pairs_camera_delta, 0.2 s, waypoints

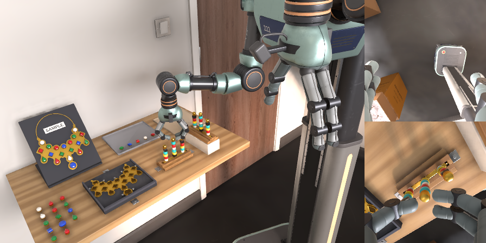R -36 69 1170, 7 86 50, 99 -10 3, 17, tips 0 -18 129, 12 17 130, -12 17 130. L 181 -10 485, 8 87 49, -29 -45 84, 126, tips 0 75 145, 12 -74 147, -12 -74 147. Base. Camera 739, -8 -87 -49

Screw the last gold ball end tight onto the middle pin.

R: position x=+0 y=+8 z=+4 rotation rx=+0.0 ry=+0.1 rz=+0.1 grip=+1 thumb thumb_x=+0 thumb_y=+0 thumb_z=+0 index index_x=+0 index_y=+0 index_z=+0 middle middle_x=+0 middle_y=+0 middle_z=+0 | L: position x=+0 y=+0 z=+0 rotation rx=-0.1 ry=+0.0 rz=+0.0 | base forward=+0 left=+0 turn_left=+0.0
